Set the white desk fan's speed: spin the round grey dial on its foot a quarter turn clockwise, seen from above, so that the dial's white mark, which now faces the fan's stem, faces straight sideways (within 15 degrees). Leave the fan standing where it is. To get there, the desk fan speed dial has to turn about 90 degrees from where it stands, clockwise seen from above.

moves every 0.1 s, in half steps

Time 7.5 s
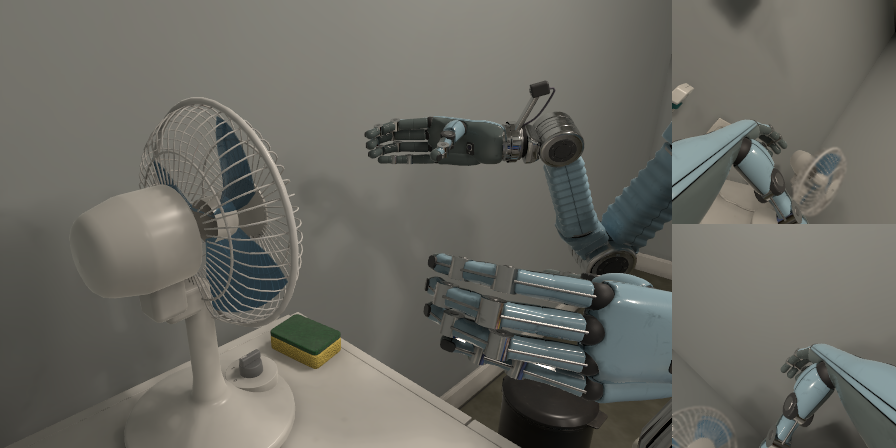C522 R527550444428514432431496572108t516523626i525655627m507655627r489656622l472656603e625608466 L536554338448514584584528547108t516477626i525345627m507345627r489344622l472344603e652602306

hold
Ri499500500m500498500
Ri497500500m499478502r500488503l500497502
Ri494500500m498444491r499453501l502470515
Ri493500500m500427472r500421478l507429508
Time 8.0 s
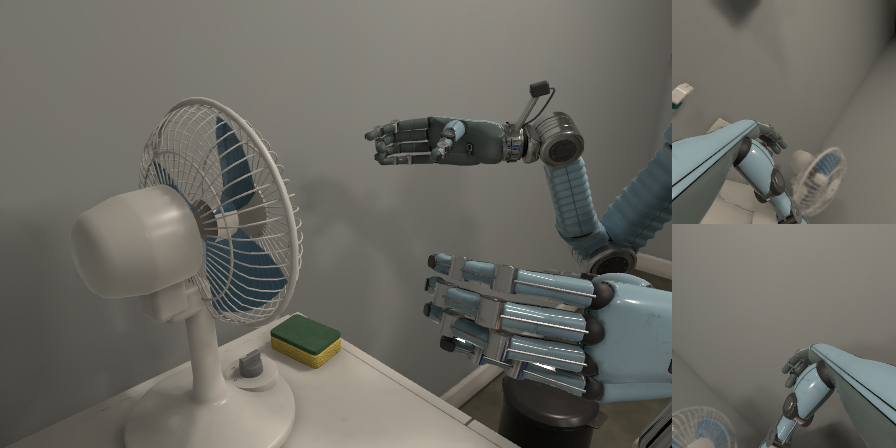C522 R527550444428514432431496572096t516523626i520655627m505615625r488625626l473638614e625608466 L536554339448514584584528547108t516477626i525345627m507345627r489344622l472344603e652602306

Ri494500500m502440455r501424450l509413473
Ri497500500r501456452l505439449
Rr502486472l502476457
R500500500m500497494r501498495l501496481
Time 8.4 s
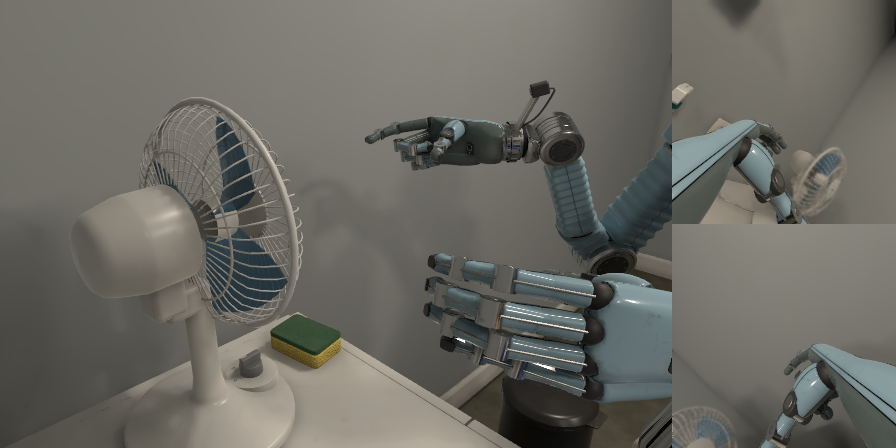C522 R528550444428514432431496572073t516523627i516655627m507570583r490564575l479561570e625608466 L536554339448514584584528547108t516477626i525345627m507345627r489344622l472344603e652602306

Rr501499497l502500496
Rl502500497
R493508493503498497500l501500497
R480520481507494493500r500500498l501500497
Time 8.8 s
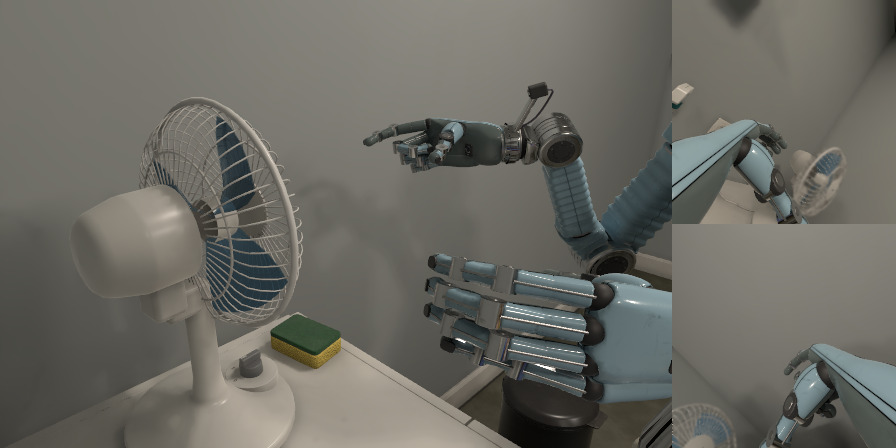C522 R526552443429516432430496572073t516523626i516655627m507569582r491563572l479560566e625608466 L536554338448514584584528547108t516477626i525345627m507345627r489344622l472344603e652602306

R463532467511488488500
R448542456514484486500l501500498
R441548452515482481500l501500498
R438548449517482480500e455472512
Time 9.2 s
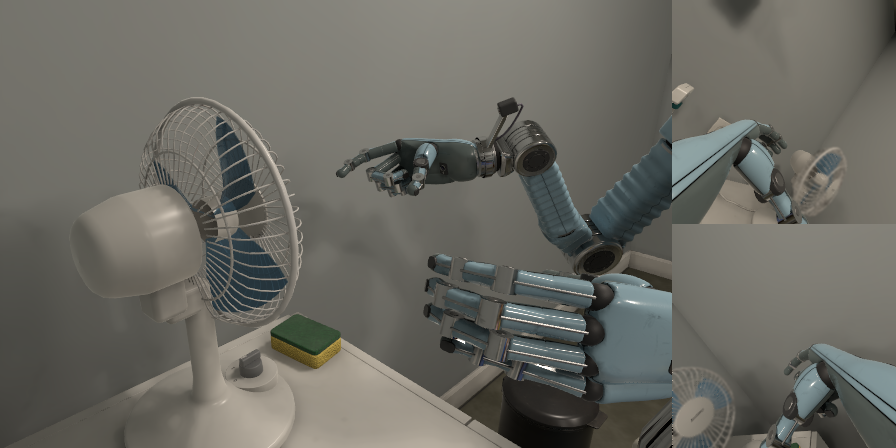C522 R515562433441532426422498562073t516523626i516655627m507569582r491563571l479560564e619605468 L536554338448514584584528547108t516477626i525345627m507345627r489344622l472344603e652602306

R437548450518482481500e452470509
R437548450517482483500e451470502
R435548449515482481500
R437548447517482480500
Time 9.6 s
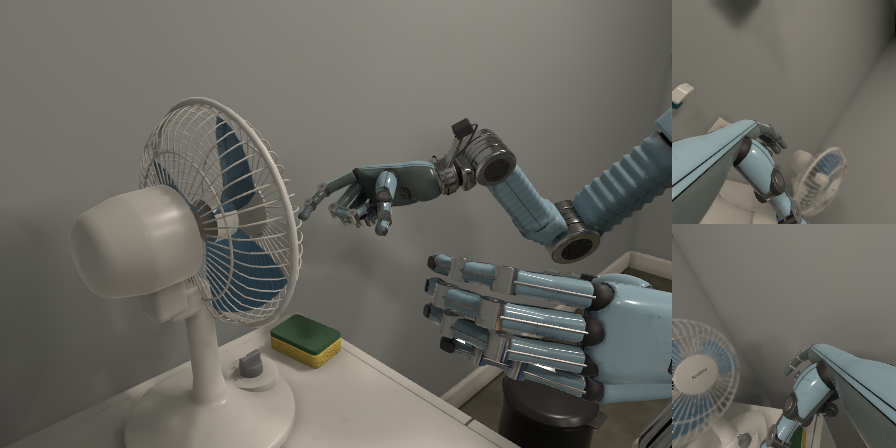C522 R501574421457549424414503550073t516523626i516655627m507569582r491563571l479560563e608598468 L536554338448514584584528547108t516477626i525345627m507345627r489344622l472344603e652602306

R440548447518482481500
R442548444518482481500
R447550440518482481500
R451550436518482481500
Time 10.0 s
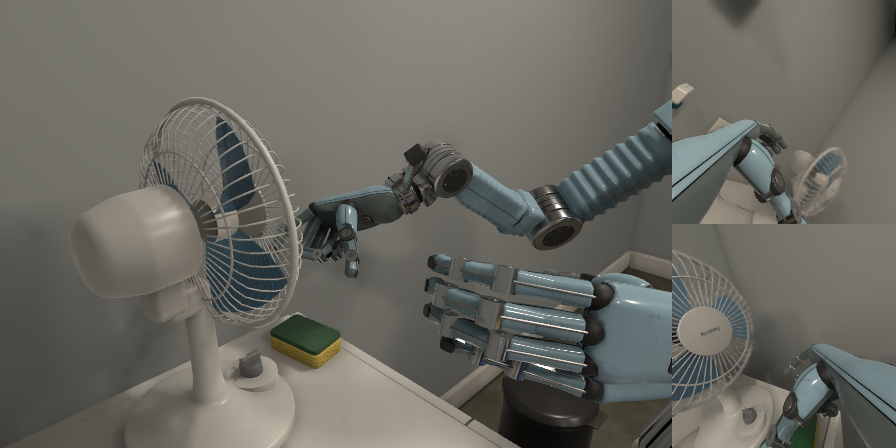C522 R489586408476564427408510538073t516523626i516655627m507569582r491563571l479560563e596589463 L536554338448514584584528547108t516477626i525345627m507345627r489344622l472344603e652602306

R462544444515484484500
R477532458511488488500
R490518476507492493500
hold
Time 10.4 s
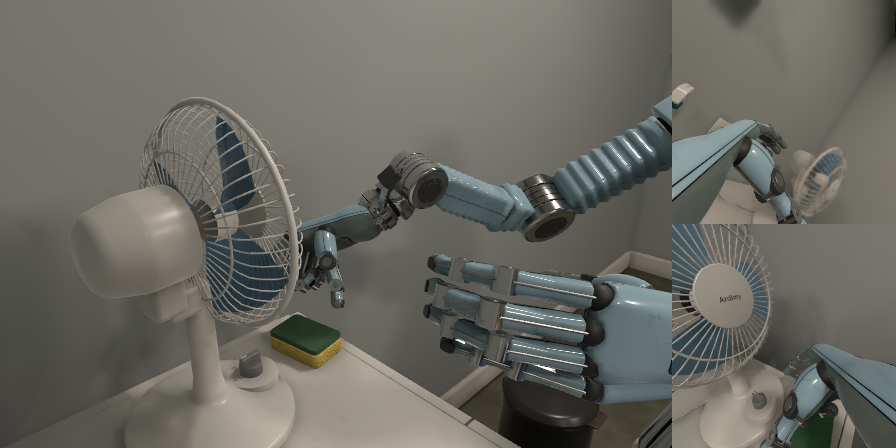C522 R485593400488571430406515531073t516523626i516655627m507569582r491563571l479560563e589582457 L536554338448514584584528547108t516477626i525345627m507345627r489344622l472344603e652602306

R500500500
hold
hold
R498508490
R495518479
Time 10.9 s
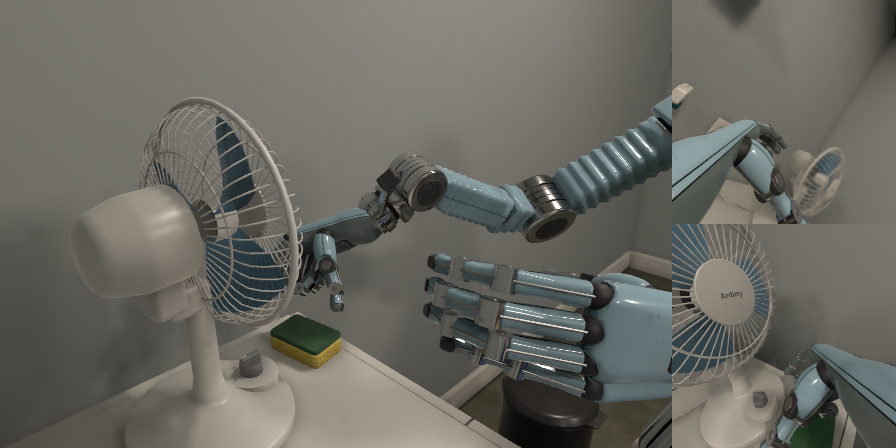C522 R485594399488571430406515531073t516523626i516655627m507569582r491563571l479560563e589582456 L536554339448514584584528547108t516477626i525345627m507345627r489344622l472344603e652602306

R494524469
R494528463e493492482
R494528466e490486490
R498526470e494492489
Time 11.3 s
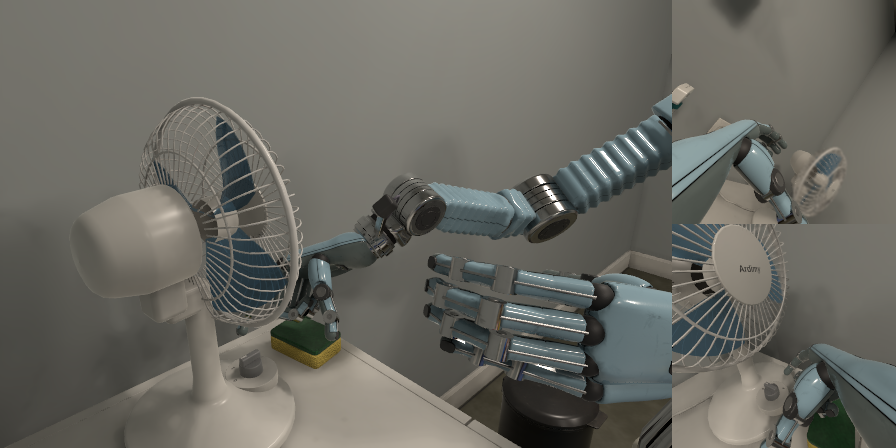C522 R483601391488571430406515531073t516523626i516655627m507569582r491563571l479560563e588580452 L536554338448514584584528547108t516477626i525345627m507345627r489344622l472344603e652601306

R505520474e500500489
R510514479e501504496
R515508487e501504504
R517502494e503504511
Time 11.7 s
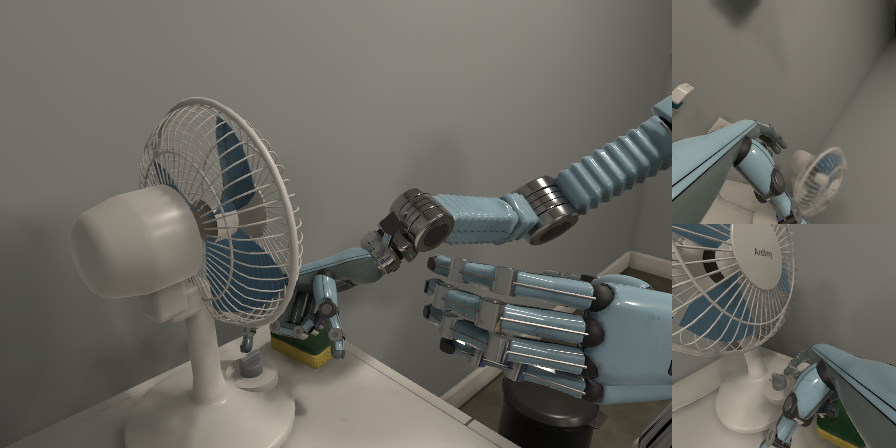C522 R486603387487571430406514532073t516523626i516655627m507569582r491563571l479560563e588581451 L536554338448514584584528547108t516477626i525345627m507345627r489344622l472344603e652602306

R517500497e503502511
R516500498e504506507
R511500497
R511500494
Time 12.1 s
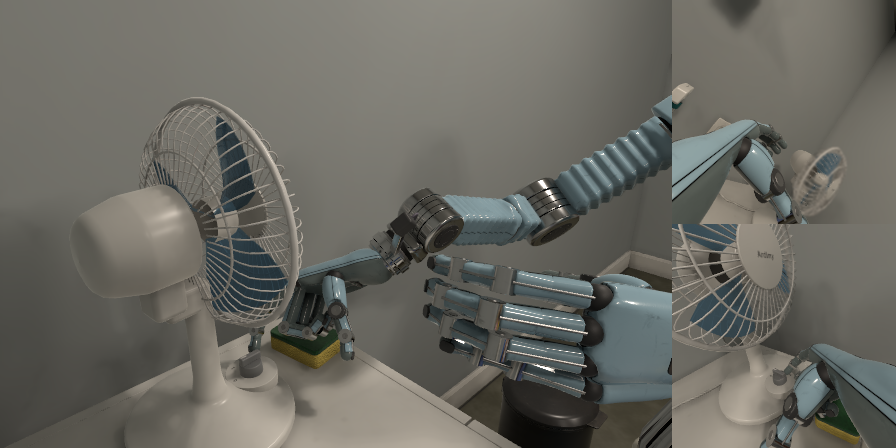C522 R489603387487571430406514532073t516523626i516657627m507569582r491563571l479560563e589582453 L536554338448514584584528547108t516477626i525345627m507345627r489344622l472344603e652602306

R513500493 L501498501
R510500493i500498501
R507498493
R507500493i500498501
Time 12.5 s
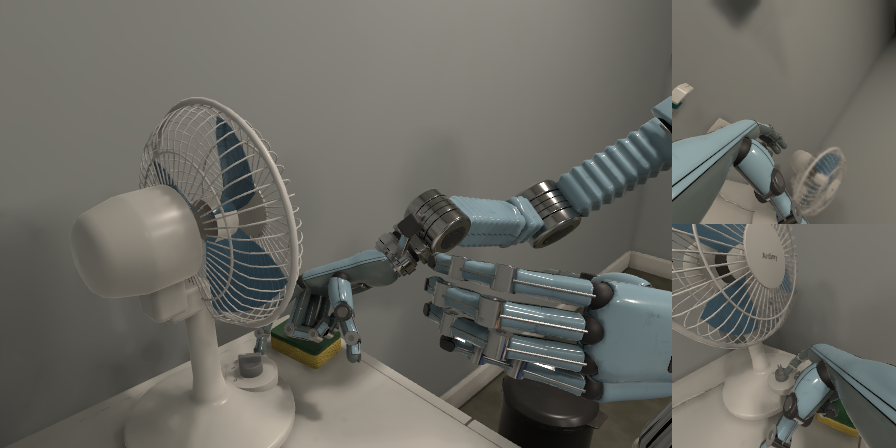C522 R491603385487571430406514532073t516523626i516656627m507569582r491563571l479560563e590583452 L536554339448514584584528547108t516477626i525345627m507345627r489344622l472344603e652602306

R504500493i500498501
R504500493
R503502494
R501502493
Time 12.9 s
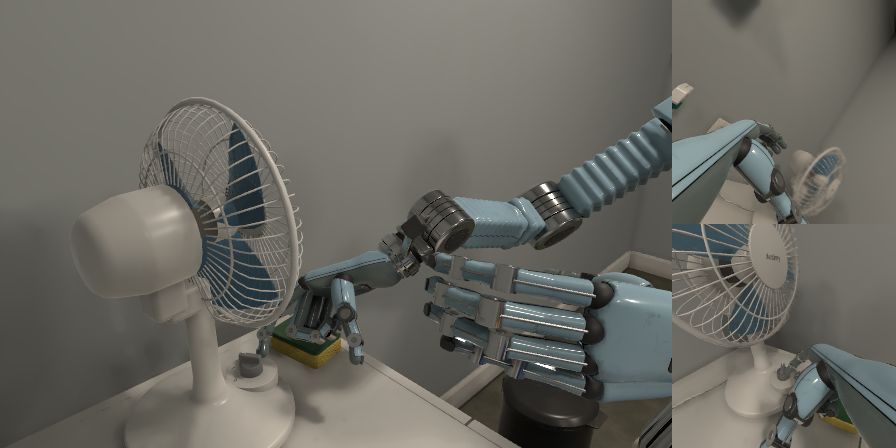C522 R491603384487571430406514532073t516523626i516655627m507569582r491563571l479560563e590584452 L536554339448514584584528547108t516477626i525345627m507345627r489344622l472344603e652602306

R501502493
R501502493
hold
Ri501500500
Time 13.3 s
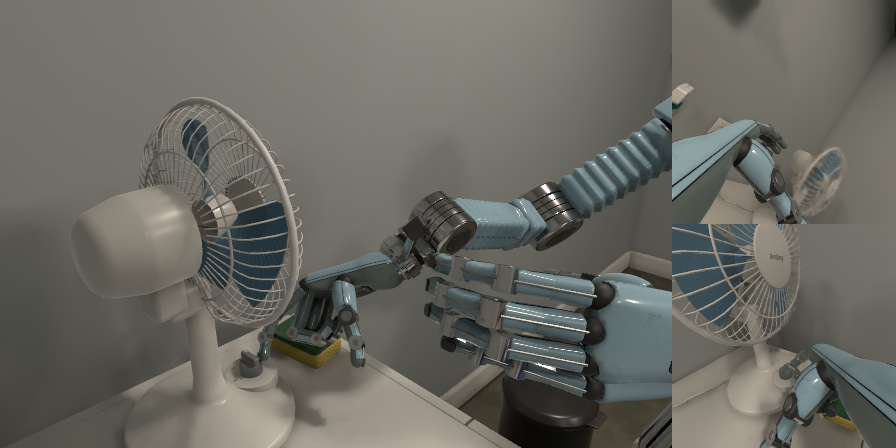C522 R492603383487571430406514532072t516523626i516654628m507569582r491563571l479560563e590584451 L536554338448514584584528547108t516477626i525345627m507345627r489344622l472344603e652602306

hold
hold
R499500501i500502500
Ri500502499
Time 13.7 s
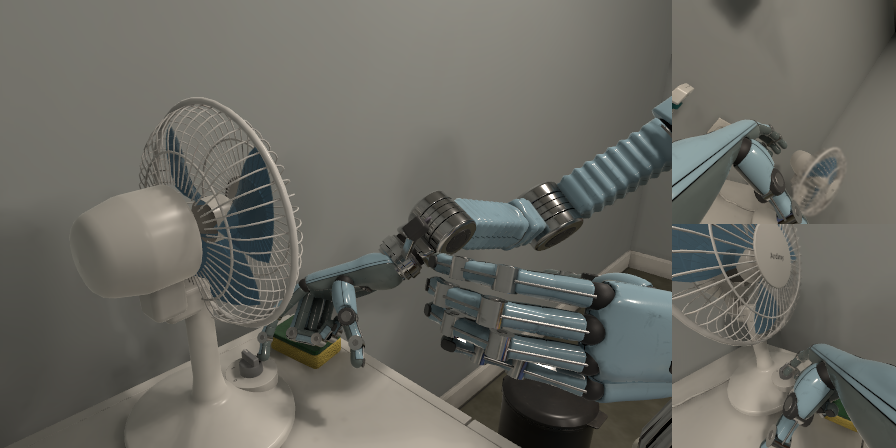C522 R491603383487571430406514532072t516523626i517653628m507569582r491563571l479560563e590584451 L536554339448514584584528547108t516477626i525345627m507345627r489344622l472344603e652602306

R501500501 L500500500
R509494511i500503499
R516482524
R523468536
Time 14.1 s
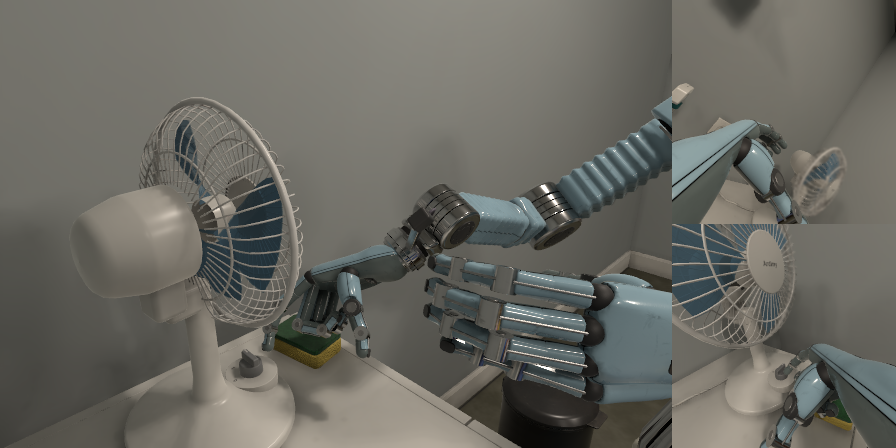C522 R494601386487571430406514532073t516523626i517656627m507569582r491563571l479560563e591585454 L536554338448514584584528547108t516477626i525345627m507345627r489344622l472344603e652602306

R526458548i499499500
R528450555
R527444559i500499500e504488557
R522452549
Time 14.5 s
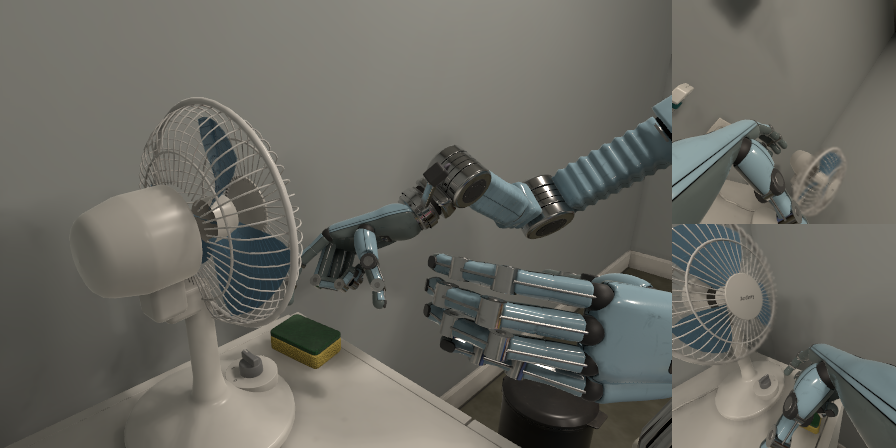C522 R500590399487571430406514532073t516523626i516655627m507569582r491563571l479560563e593584465 L536554339448514584584528547108t516477626i525345627m507345627r489344622l472344603e652601306

R516466535
R509482517
R503494506
hold
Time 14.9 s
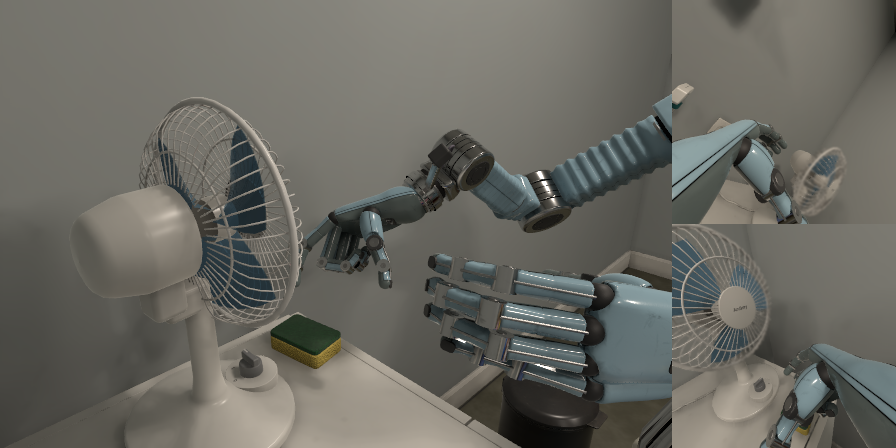C522 R501587402487571430406515532073t516523626i516655627m507569582r491563571l479560563e593583469 L536554338448514584584528547108t516477626i525345627m507345627r489344622l472344603e652601306

hold
hold
R500498500
hold
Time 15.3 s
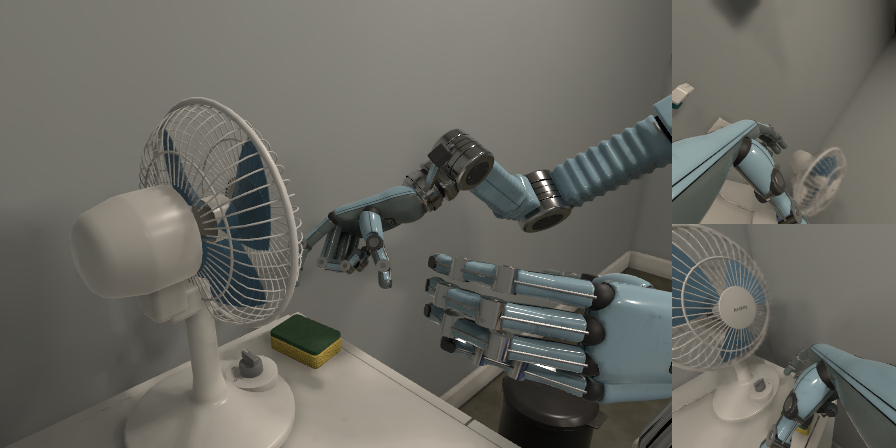C522 R501586402488571430406515531073t516523626i516655627m507569582r491563571l479560563e593583469 L536554338448514584584528547108t516477626i525345627m507345627r489344622l472344603e652602306

hold
hold
hold
hold
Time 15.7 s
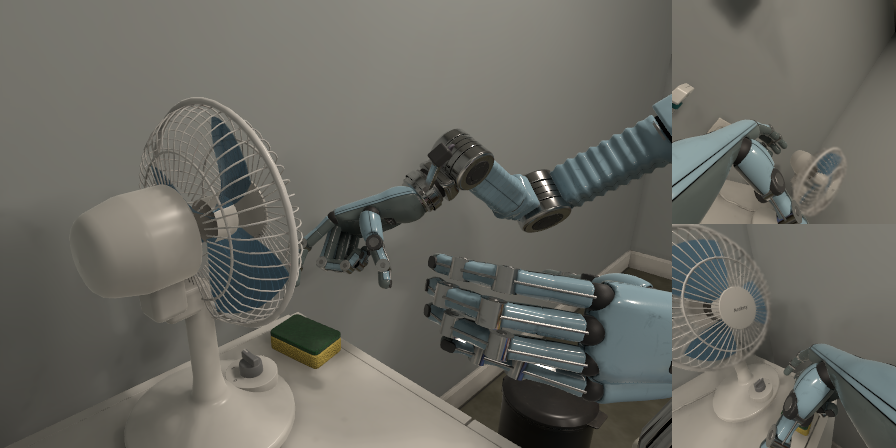C522 R501586402488571430406515531073t516523626i516655627m507569582r491563571l479560563e593583469 L536554338448514584584528547108t516477626i525345627m507345627r489344622l472344603e652602306

hold
hold
hold
hold
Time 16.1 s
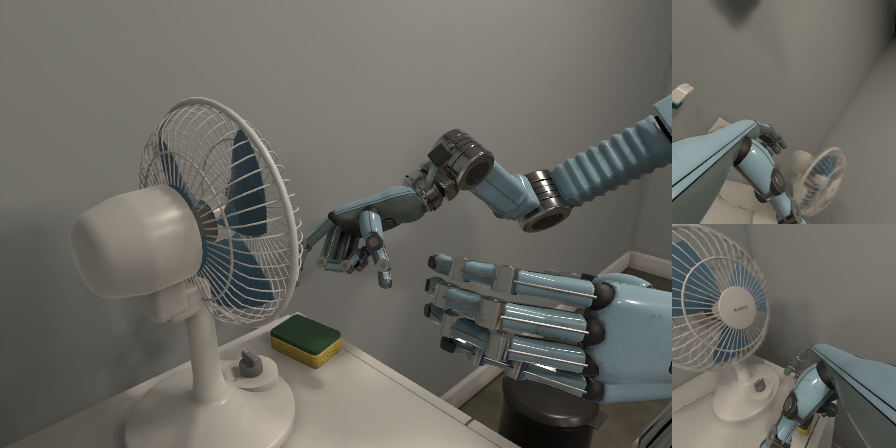C522 R501586402488571430406515531073t516523626i516655627m507569582r491563571l479560563e593583469 L536554338448514584584528547108t516477626i525345627m507345627r489344622l472344603e652602306

hold
hold
hold
hold
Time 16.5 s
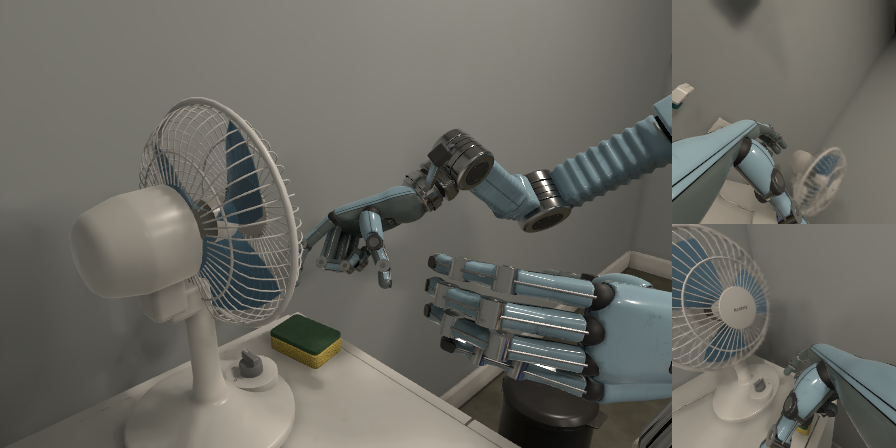C522 R501586402488571430406515531073t516523626i516655627m507569582r491563571l479560563e593583469 L536554338448514584584528547108t516477626i525345627m507345627r489344622l472344603e652602306

done
